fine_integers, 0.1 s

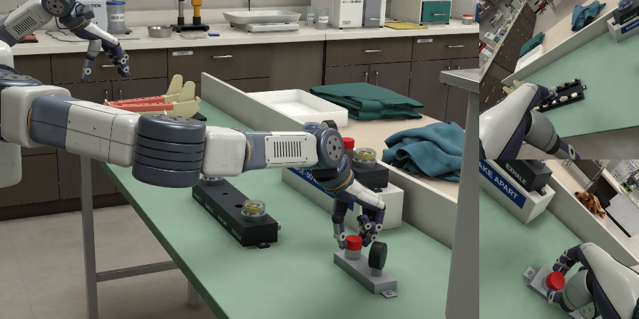R 574 -549 57, 0 0 -100, 98 -20 0, 30, tips 15 23 124, 24 69 125, 6 67 125, -10 40 66, -22 39 60. L 500 229 258, 0 0 -100, -100 0 0, 96, tips 15 12 123, 21 -106 124, 4 -106 125, -13 -107 122, -28 -104 102. Base. Camera -401 -1368 605, 62 73 -30, 77 -64 1
57400,-54875,5685,-24344,-19852,67,3041,1528,2256,12397,2396,6907,12500,633,6686,12528,-990,4042,6603,-2165,3881,5961,50020,22859,25827,22218,-22201,-5,9600,1506,1197,12309,2110,-10564,12424,402,-10618,12530,-1254,-10691,12154,-2813,-10436,10223,0,0,0

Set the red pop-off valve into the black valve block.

57383,-54709,7196,-24078,-20175,77,2423,1525,2471,12396,2396,6505,12500,633,6438,12479,-996,3981,6545,-2143,3879,5964,50018,22876,25827,22218,-22203,-4,9600,1502,1196,12309,2112,-10563,12424,402,-10617,12530,-1257,-10692,12153,-2815,-10435,10223,-6,-16,0
